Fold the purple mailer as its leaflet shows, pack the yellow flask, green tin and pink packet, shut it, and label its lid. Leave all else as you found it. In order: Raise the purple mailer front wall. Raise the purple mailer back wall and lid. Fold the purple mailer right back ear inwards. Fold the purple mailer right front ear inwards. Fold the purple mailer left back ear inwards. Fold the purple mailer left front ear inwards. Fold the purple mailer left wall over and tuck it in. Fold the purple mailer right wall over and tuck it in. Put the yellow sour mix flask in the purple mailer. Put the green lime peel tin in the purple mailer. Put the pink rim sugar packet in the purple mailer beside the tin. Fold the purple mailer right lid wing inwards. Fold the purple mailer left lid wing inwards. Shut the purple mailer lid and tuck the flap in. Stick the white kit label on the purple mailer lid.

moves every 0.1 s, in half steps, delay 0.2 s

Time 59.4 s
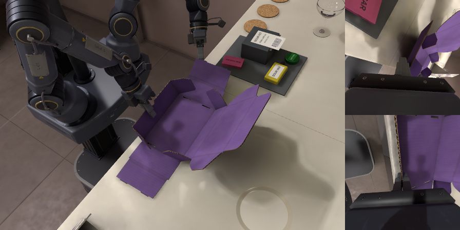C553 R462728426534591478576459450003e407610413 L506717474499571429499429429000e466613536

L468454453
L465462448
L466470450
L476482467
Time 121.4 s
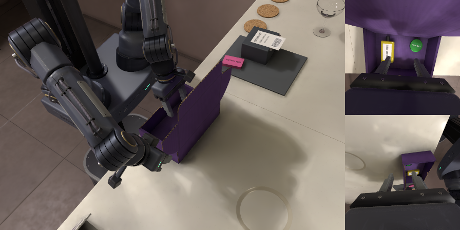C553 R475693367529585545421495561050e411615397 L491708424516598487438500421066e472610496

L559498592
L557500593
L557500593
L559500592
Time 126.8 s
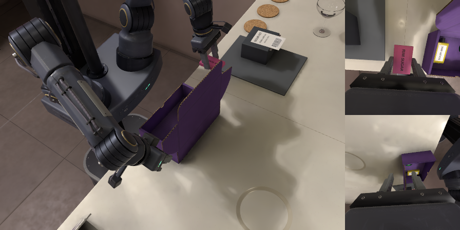C553 R475693367529585545421495561050e411615397 L512709460517598487439500421049e474607526

L428502414
L430502413
L431504415
L430502413
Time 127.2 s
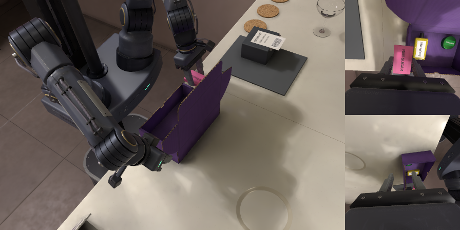C553 R475693367529585545421495561050e411615397 L499709444516598487439500421049e474607513

L432502417
L435508420
L447538436
L466570458
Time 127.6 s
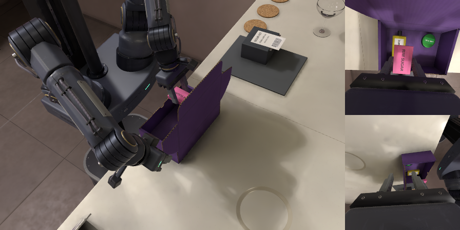C553 R475693367529585545421495561050e411615397 L484711424517598487439500421049e471609497

L485594482
L494598496
L500576504500500500500
L500544504
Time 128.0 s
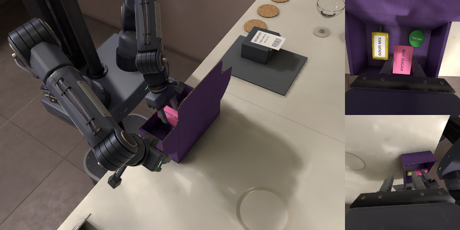C553 R475693366529585545421495561050e411615397 L479728418517598487439500421049e470615481

L500516504
L500506504500500500512
hold
hold
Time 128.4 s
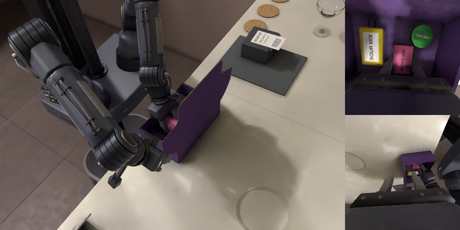C553 R474693367529585545421495561050e411615397 L479734418517598487438500421049e469617477

hold
hold
hold
hold
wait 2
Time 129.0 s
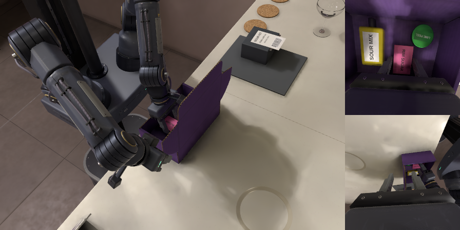C553 R474693366529585545421495561050e411615397 L479734418517598488439500421061e470617477

hold
L498454501
L500410500
L501388502
L505392506498498501489
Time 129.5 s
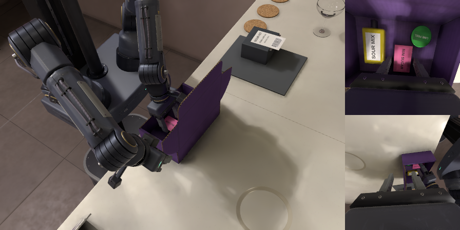C553 R474693366529585545421495561050e411615397 L479726418517598487439500421061e470614483

L528408523501486506500
L554420541503474512500
L569430554507466515500
L569430556507464515500
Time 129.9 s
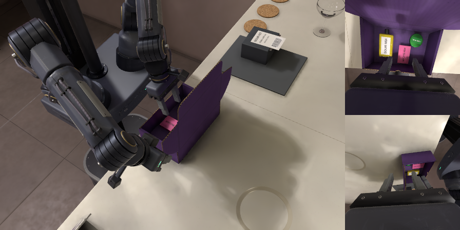C553 R474693366529585545421495561050e411615397 L484706422513599489446498416050e472609497

L569428554507464515500
L569430554507466515500
L570428556508464514500
L566434553509460511500
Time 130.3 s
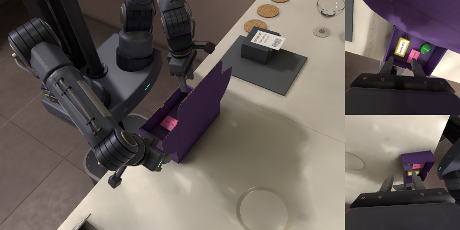C553 R475693367529585545421495561050e411615397 L499691433505600496469497405050e475608507

L540458535506444508500
L516484515503426503500
L499498503502416499500
L497500499502414499500
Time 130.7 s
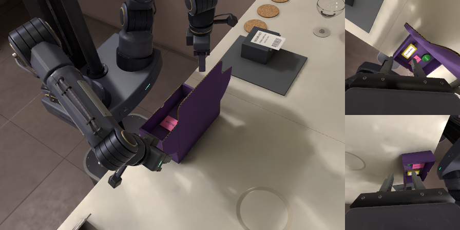C553 R475693367529585545421495561050e411615397 L508682441499600500508500400050e475608510

L498500501502414499500
R501498502502500499500 L504494505503418501500
R510500493508500494500 L528470523504432505500
R520502482515502489500 L555450534508454507500
